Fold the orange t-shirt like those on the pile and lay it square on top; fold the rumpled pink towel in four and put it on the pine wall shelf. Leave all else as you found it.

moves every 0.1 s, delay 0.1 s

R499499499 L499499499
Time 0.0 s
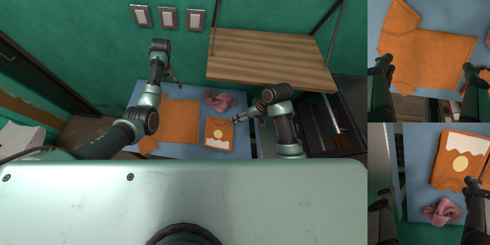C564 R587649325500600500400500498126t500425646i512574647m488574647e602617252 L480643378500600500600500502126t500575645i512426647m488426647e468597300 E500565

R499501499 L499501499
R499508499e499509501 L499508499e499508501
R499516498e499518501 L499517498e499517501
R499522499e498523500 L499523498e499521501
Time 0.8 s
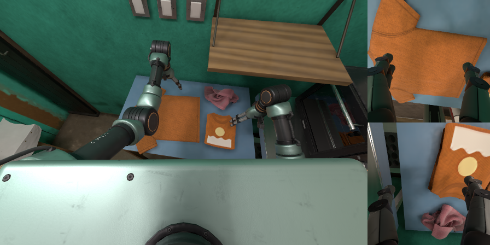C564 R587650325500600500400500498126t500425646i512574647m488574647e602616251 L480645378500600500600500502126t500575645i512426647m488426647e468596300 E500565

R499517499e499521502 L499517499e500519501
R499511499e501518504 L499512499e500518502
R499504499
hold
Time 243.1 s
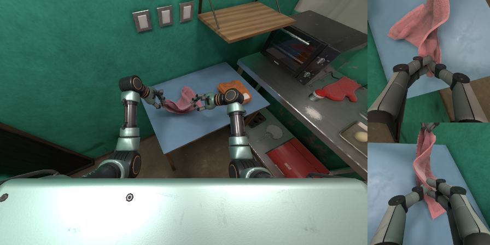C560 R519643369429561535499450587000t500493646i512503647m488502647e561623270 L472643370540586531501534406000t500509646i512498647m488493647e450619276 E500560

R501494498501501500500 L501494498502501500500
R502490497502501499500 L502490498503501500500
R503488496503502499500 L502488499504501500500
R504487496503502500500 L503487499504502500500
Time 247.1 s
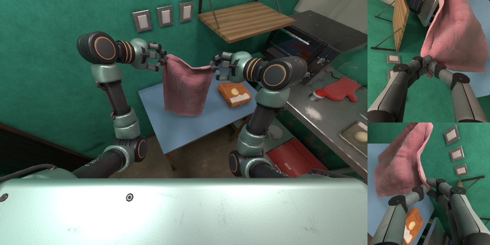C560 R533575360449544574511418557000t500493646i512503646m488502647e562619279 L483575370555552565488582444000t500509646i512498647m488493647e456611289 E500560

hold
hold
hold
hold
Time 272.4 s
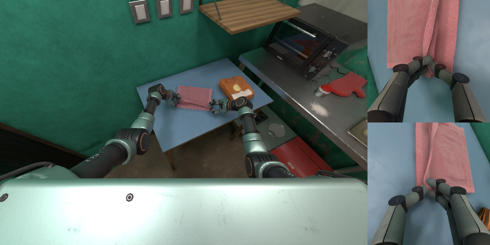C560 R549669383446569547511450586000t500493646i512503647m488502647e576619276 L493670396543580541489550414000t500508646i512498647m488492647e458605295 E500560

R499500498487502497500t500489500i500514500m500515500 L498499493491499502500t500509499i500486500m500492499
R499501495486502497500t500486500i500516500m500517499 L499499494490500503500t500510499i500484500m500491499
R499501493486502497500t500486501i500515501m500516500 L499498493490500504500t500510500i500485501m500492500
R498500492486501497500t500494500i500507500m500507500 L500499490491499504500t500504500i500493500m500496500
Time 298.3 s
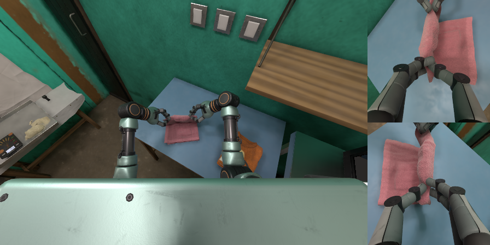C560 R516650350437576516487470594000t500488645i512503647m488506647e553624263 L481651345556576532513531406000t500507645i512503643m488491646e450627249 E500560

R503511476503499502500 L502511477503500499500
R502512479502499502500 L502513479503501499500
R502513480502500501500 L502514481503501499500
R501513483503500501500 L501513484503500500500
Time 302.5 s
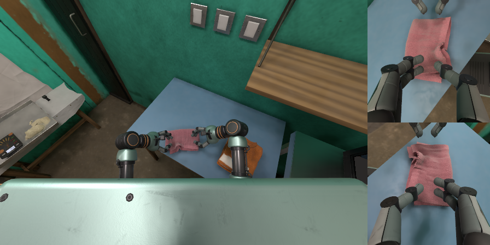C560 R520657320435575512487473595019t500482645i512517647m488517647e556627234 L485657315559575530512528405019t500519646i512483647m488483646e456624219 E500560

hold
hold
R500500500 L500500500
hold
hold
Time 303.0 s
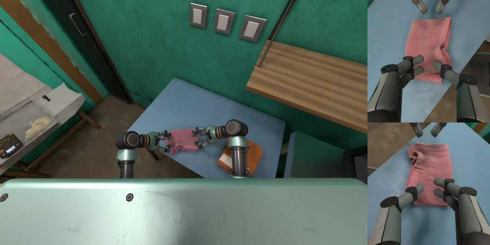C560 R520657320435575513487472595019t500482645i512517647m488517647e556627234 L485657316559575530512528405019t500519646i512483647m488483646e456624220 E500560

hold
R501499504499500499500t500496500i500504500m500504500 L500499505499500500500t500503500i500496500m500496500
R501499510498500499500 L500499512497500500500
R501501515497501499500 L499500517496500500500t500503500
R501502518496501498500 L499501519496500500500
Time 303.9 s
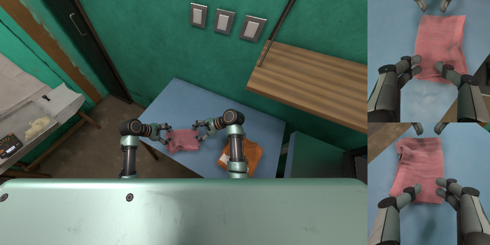C560 R521659330438578506487482597026t500478646i512521647m488521647e557627249 L484659327558578523513519403026t500522646i512479647m488479647e454627236 E500560

R499508517494500497500 L498508518493499501500
R499509514494500497500 L499509514494499501500
R499510510494500498500 L499510511494500501500
R499511507495500498500 L499511508494500500500
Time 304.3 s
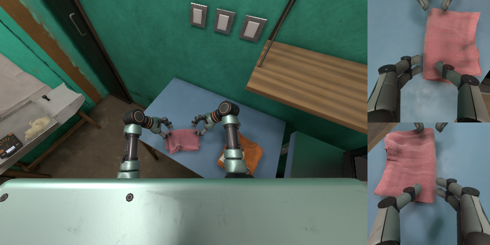C560 R520663338441581498487492599027t500478646i512521647m488521647e556625260 L484663335557581515513508401026t500522646i512479647m488479647e452627247 E500560

R500510506496500498500 L499511505495500500500
R499508504496501499500 L499509504496500500500
R500505502 L500505502
L500502500
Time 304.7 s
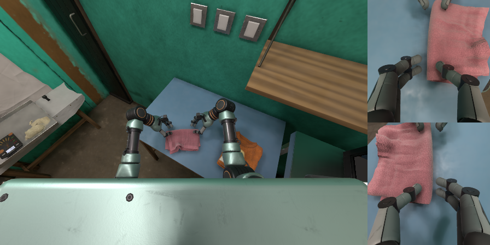C560 R520668341443582493487500599027t500478646i512521647m488521647e556624265 L483667338557582508513500401026t500522646i512479647m488479647e451627254 E500560

R500499500 L500500500
R500499502 L500499502
R499499504 L500499504
R499499505 L499499505
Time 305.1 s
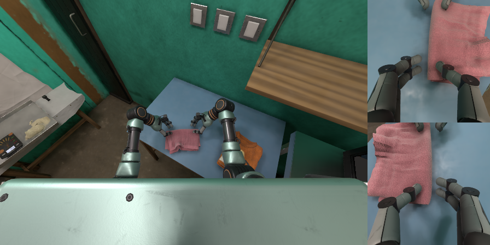C560 R520668342443582493487500599027t500478646i512521647m488521647e556624267 L483668339557582508513500401026t500522646i512479647m488479647e450626255 E500560

R499499505 L499499505
R500499505 L499499504
R500499504 L500499504
R500499504 L500499504
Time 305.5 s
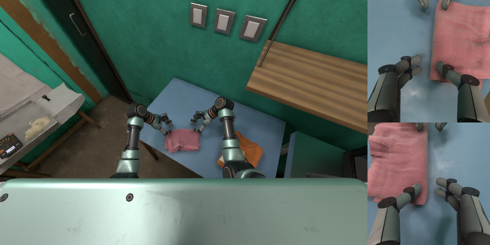C560 R519668344443582492487500599027t500478646i512521647m488521647e556623269 L483668341557582508513500401026t500522646i512479647m488479647e450626257 E500560

R499499504 L500499503
R499499503 L499499502
L499499501
L500499500
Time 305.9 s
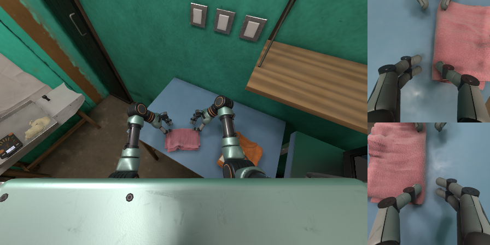C560 R519668346443582492487500599027t500478646i512521647m488521647e556622271 L483668343557582508513500401026t500522646i512479647m488479647e450626259 E500560

hold
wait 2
R501498499 L499498499499500500500
R502497499499499499500 L498497499498500501500
R502496499498499499500 L497496499498500501500
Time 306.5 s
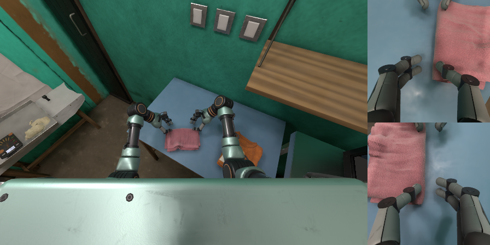C560 R519668346443582492487500599027t500478646i512521647m488521647e556622271 L482668343557582507513500401026t500522646i512479647m488479647e450626259 E500560

R502496499497500499500 L498496499498500500500
R503496498497500499500 L497496499497500500500
R503496498497500498500 L497496497496500501500
R502497497496500499500 L498497496496500501500
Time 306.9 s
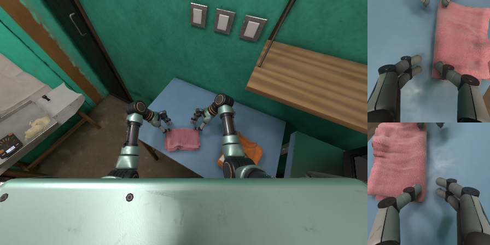C560 R520667346444582489487504599027t500478646i512521647m488521647e556621273 L481667343557582504513496401026t500522646i512479647m488479647e449625261 E500560

R502499495496500499500 L500498495496500500500
R502500493496500499500 L501500493496500500500
R501500492496499500500 L501500492496500500500
R500501493497500500500 L501501493497500499500
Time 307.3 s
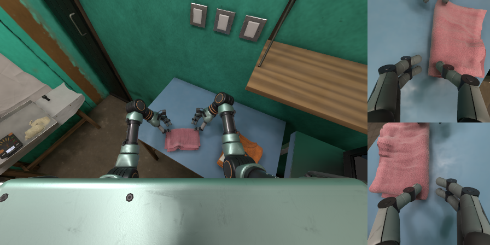C560 R521666344446583484487510599027t500478646i512521647m488521647e556621274 L481666341556583499513490401026t500522646i512479647m488479647e449625262 E500560

R500502495498500500500 L501502495498500499500
R500504496 L500504497
R500506498 L500506497499500500500
R500507498 L500507498
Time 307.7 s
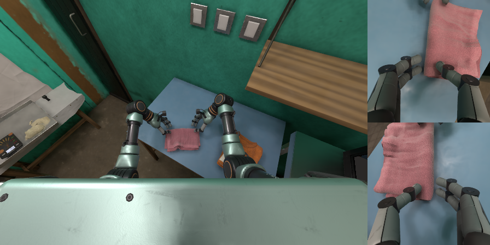C560 R521668342446582481486514598027t500478646i512521647m488521647e556621273 L481668339557582496513486402026t500522646i512479647m488479647e449625262 E500560

R500506499 L500506498
L500503499
R500500499
hold
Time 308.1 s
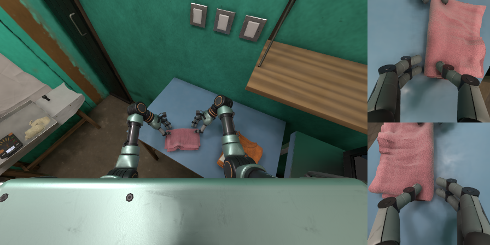C560 R521670342446582481486514598027t500478646i512521647m488521647e556621273 L481670339557582496513486402026t500522646i512479647m488479647e448625261 E500560

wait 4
R500499498
hold
R500499499
Lt500501500
hold
hold
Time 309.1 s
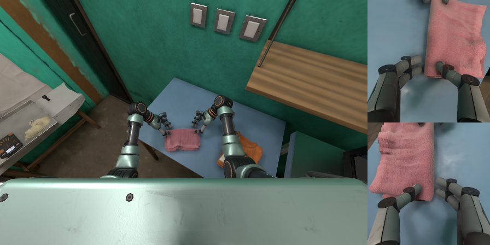C560 R521670342446582481486514598027t500478645i512521647m488521647e556621273 L481670339557582496513486402026t500522645i512479647m488479647e449625261 E500560

R499500499 L501500499
R499501498
R498502498 L501501499
R498502498
R498502499 L501500499
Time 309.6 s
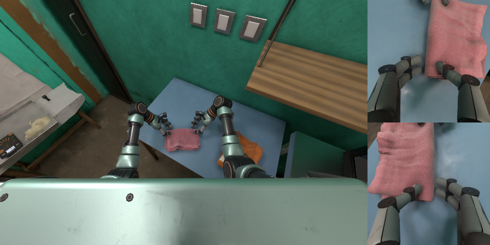C560 R521671341446582481486514598026t500478645i512521647m488521647e556621273 L482671339557582496513486402026t500523645i512479647m488479647e449625261 E500560

R499502499 L501500499
R499502498 L501501499
R499502498m500502500
L501500499
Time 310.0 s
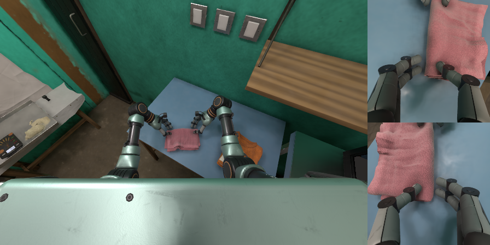C560 R520671342446582481486513598026t500478645i512521647m488520646e556621273 L482671339557582496513486402026t500522645i512479647m488479646e449625262 E500560

Rm500502501
Rm500502501 Lm500499500
hold
Rm500503501
Rm500503502
Rt500504500i500496500m500499501 Lt500496500i500505499m500503500
Rt500505500i500495500m500497501 Lt500495500i500506500m500504500
Rm500496501
Rt500505500i500495500m500496500 Lt500495500i500505500m500504500
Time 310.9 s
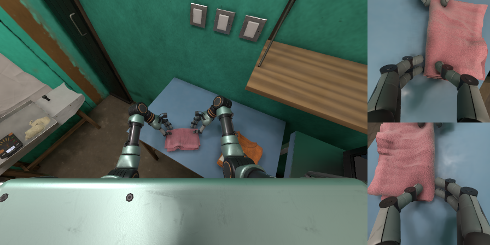C560 R520671342446582481486513598021t500481646i512518647m488519646e556621273 L482671339557582496513486402020t500520645i512483647m488481646e449625262 E500560

Rt500505500i500495500m500495500 Lt500495500i500505500m500504500
R500503499t500505500i500495500m500495500 L500501500t500495500i500505500m500504500
Rt500506500i500495500 Lt500495500i500505500m500504500
R500502498t500504499i500495500m500495500 Lt500494500i500505500m500505500
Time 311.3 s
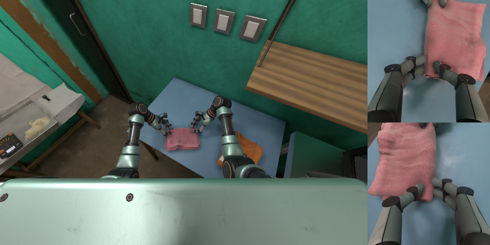C560 R520671342446582481486513598014t500483646i512513647m488515647e556621273 L482671339557582496513486402013t500516646i512488647m488485646e449625262 E500560

Rt500501499i500495500m500495500 Lt500494499i500505500
Rt500501499i500495500m500494500 L501501500t500499499i500505500m500505500
Ri500494499 Li500506500m500506500
Ri500494499m500493499 Li500506499
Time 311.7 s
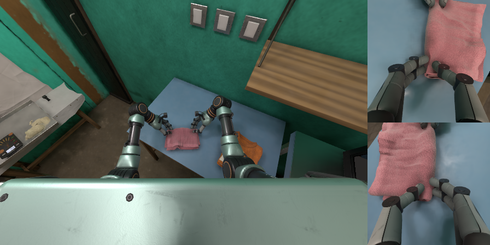C560 R520671342446582481486513598011t500483646i512508647m488514647e556621273 L482671339557582496513486402008t500515646i512492647m488488647e449625262 E500560

Ri500494499m500493499 Li500507499m500506499
Ri500495500m500493499 L500501498m500507499
Ri500497500m500497499 Lm500507499
Rt500512495i500493496m500491496 Lt500498499m500507499
Rt500521491i500487493m500484493 Lt500494498i500505498m500505498
Rt500527486i500482489m500478489 Lt500484493i500511494m500512494
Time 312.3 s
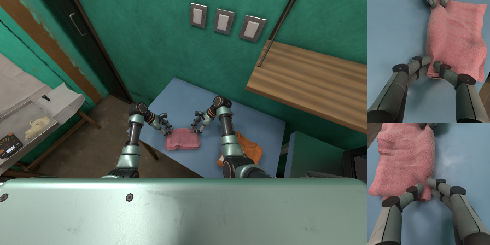C560 R520671342446582481486513598008t500483646i512504647m488512647e556621273 L482671339557582496513486402006t500518646i512497647m488492648e449625262 E500560

Rt500524488i500484491m500480491 L501501498t500476488i500518490m500518490
R500502498 L501501498t500474487i500519489m500520489
hold
Rm500484492
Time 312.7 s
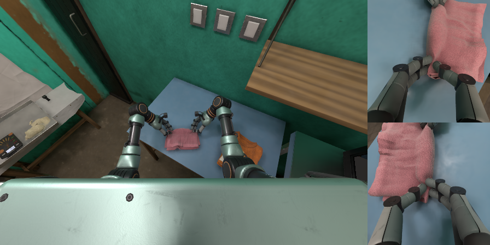C560 R520672341446582481486513598000t500487645i512502646m488506645e555621273 L482672339557582496513486402002t500516645i512499647m488494646e449625262 E500560

L501501499
R501503498
hold
L500501498
hold
L501502499
hold
Lm500518491
L500501498
R500503498
L501501499
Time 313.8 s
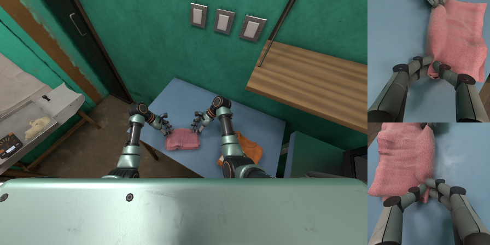C560 R520672342446582481486513598000t500487645i512502646m488506645e555621273 L482672339557582496513486402002t500516645i512498647m488494646e450625262 E500560

R501502498
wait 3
R500503498
hold
hold
R501498498502500500500 L501498498502500500500
R501494497504500500500 L501493497504500500500
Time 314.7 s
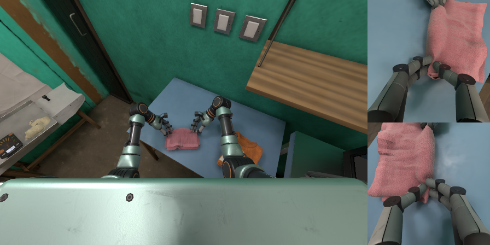C560 R520672342446582481486513598000t500487645i512502646m488506645e555621273 L483672339557582496513486402002t500516645i512499647m488494646e450625262 E500560

R501491496505501500500 L501491497505500500500
R501489496505501501500 L500489497506500500500
R500488497506500501500t500516492i500488494m500489495 L500488497507500501500
R500487498506500501500t500510496i500492497m500494498 L500487497507500501500
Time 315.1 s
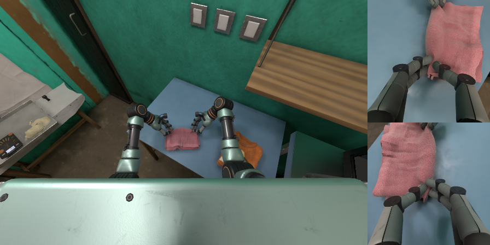C560 R520668340445583488487506599000t500488644i512502646m488506645e555623269 L483668338557582502513494401002t500515645i512498647m488494646e450626258 E500560

R500486498507500502500t500509496i500493497m500495498 L501486497507500500500
R501486496508500502500 L500486497508500499500
R501485495509500502500 L500486496509500500500
R501485494509500503500 L500485495510501500500
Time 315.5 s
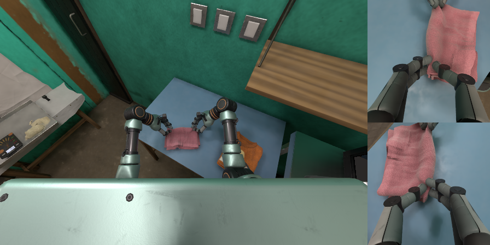C560 R520662340443582497487494599000t500488645i512502646m488506646e555624263 L483662337556582512513505401002t500515645i512498647m488494646e451627252 E500560

R501485494509500503500 L500485495510501499500
R501485494510500503500m500494497 L500485495511501499500
R501484494512500503500 L500484494512501500500
R501485494512500503500 L500484494512501500500
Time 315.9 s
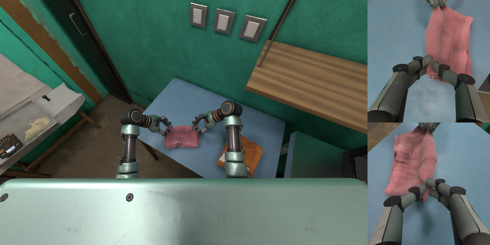C560 R520656338439579509487479597000t500488645i512502646m488506646e555626256 L483656336557579524512521403001t500514645i512498647m488494646e452628245 E500560

R501484495511500503500 L500483495512501499500
R500482496511500503500 L501482497512501499500
R500482498512500503500 L500482498512501500500
R500482499512500503500 L500482499512501500500
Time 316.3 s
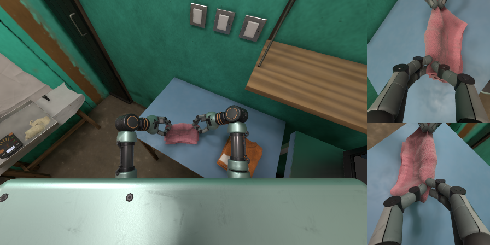C560 R521648337436573523489462592000t500488645i512503646m488506645e557627248 L483648335558573537511538408001t500514645i512498647m488494646e453628237 E500560

R500482499512500503500 L500482499512501500500
R500481499511500503500 L500482500511501500500
R500482499510500502500 L500482500510502500500
R500482500510500502500 L499481501510502499500
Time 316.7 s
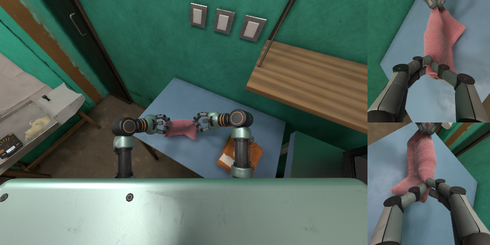C560 R521641337433566534491447584000t500488644i512503646m488506645e558628242 L483641335558566548509553416000t500514645i512498647m488494646e454627232 E500560

R500482501509500502500 L499482501509501499500
R500482500507500501500 L499483502508501500500
R500482500506501501500 L500482502507501501500
R499483501506501501500 L500482502506501501500
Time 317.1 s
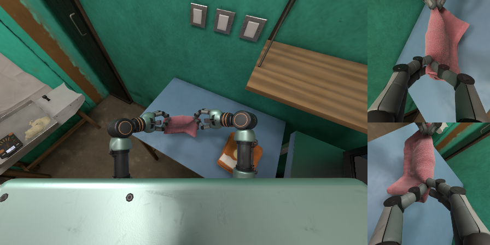C560 R521633338432560542492437577000t500488644i512503646m488506645e559628240 L482633336559559555507564423000t500513644i512498647m488494646e452627230 E500560

R499483502505501500500 L500482503505500500500
R499483502504500500500 L499483503504500500500
R500485502504500500500 L499485502504501500500
R500486502504501501500 L500486502504501500500
